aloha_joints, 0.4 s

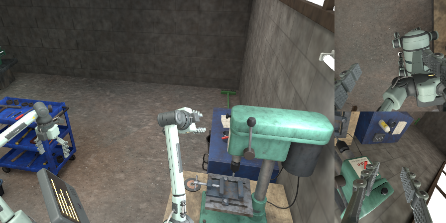R joints 10 141 41 68 -73 92 -97, 423 -444 1480, 79 -34 -51, 61 34 72, 46. L joints -6 145 50 86 -29 115 -140, 355 215 1258, 0 0 -100, 0 -100 0, 116. Torso joints 291. Camera -408 -487 2010, 85 18 -50, 20 -98 0
[-0.097, 2.538, 0.864, 1.499, -0.508, 2.010, -2.441, 1.00, 0.175, 2.461, 0.717, 1.185, -1.275, 1.605, -1.696, 0.40, 0.291]

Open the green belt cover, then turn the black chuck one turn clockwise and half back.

[-0.097, 2.539, 0.864, 1.495, -0.508, 2.012, -2.442, 1.00, 0.167, 2.427, 0.694, 1.300, -1.635, 1.517, -1.228, 0.40, 0.290]
